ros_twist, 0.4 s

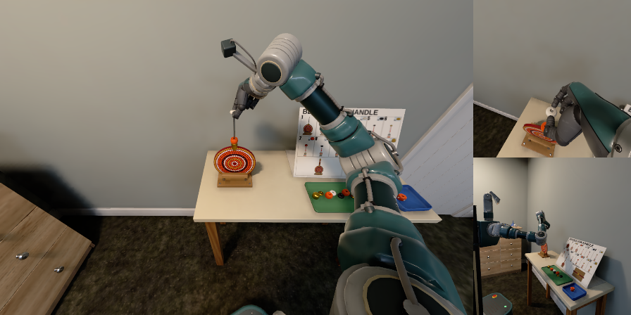R 561 -231 314, 19 38 -90, 90 -44 1, 9, tips 16 29 107, 18 62 108, 7 45 64, -10 42 57, -22 41 52. Base. Head -25 42. Camera 127 -39 555, 67 -31 -67, -42 -91 0

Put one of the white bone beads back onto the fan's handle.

twist: {linear: {x: -0.002, y: 0.001, z: -0.104}, angular: {x: 0.00, y: 0.00, z: 0.00}}
gripper: {position: 0.000}
thumb: {thumb_x: 0.000, thumb_y: 0.000, thumb_z: 0.000}
index: {index_x: 0.000, index_y: 0.000, index_z: 0.000}
middle: {middle_x: 0.000, middle_y: 0.000, middle_z: 0.000}
ring: {ring_x: 0.000, ring_y: 0.000, ring_z: 0.000}
little: {little_x: 0.000, little_y: 0.000, little_z: 0.000}
cmd_vel: {linear: {x: 0.000, y: 0.000}, angular: {z: 0.000}}
head: {pan: 0.00, tilt: 0.00}
